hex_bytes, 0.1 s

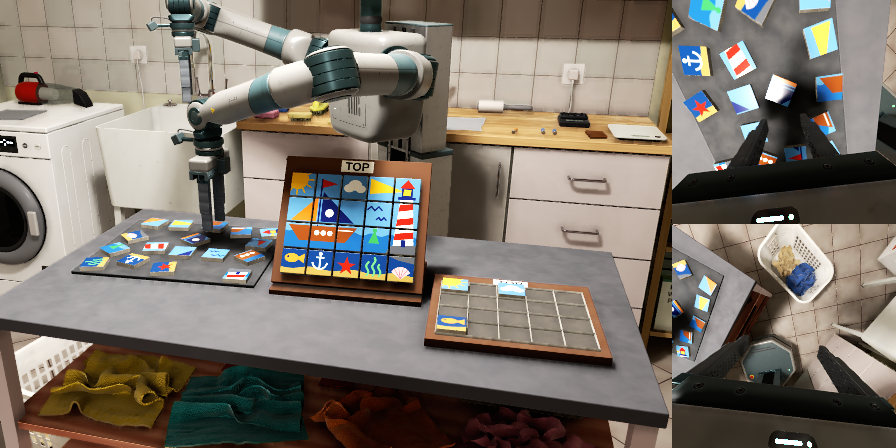R -434 310 1939, 0 100 0, -17 0 98, 128. L -292 540 1488, 0 100 -1, 24 0 97, 60. Base. Camera 610, 0 35 94, 100 0 0

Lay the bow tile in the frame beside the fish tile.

8028048018008008000008718F682680280580D87B800800800
